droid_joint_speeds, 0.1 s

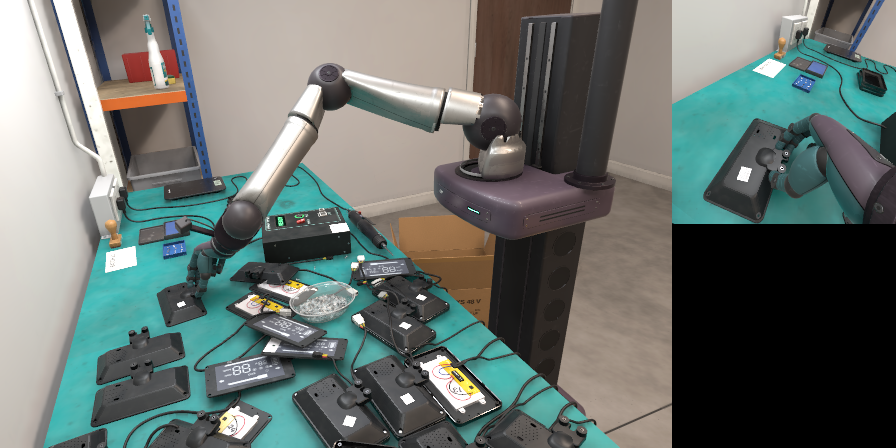R joints 33 76 46 77 66 -59 -30, 706 -156 28, 42 5 -91, 13 -99 1, 30, tips 15 20 124, 24 65 125, 6 65 125, -10 40 63, -21 39 58. Torso joints 671. Camera 674 771 554, -29 -86 -41, -94 34 -7

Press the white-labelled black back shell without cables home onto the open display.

[0.00, 0.00, 0.00, 0.00, 0.00, 0.00, 0.00, 0.84, 0.000, 0.000, 0.000, 0.000, 0.000, 0.000, 0.000, 0.000, 0.000, 0.000, 0.000, 0.000, 0.006, -0.007, -0.009, 0.000]
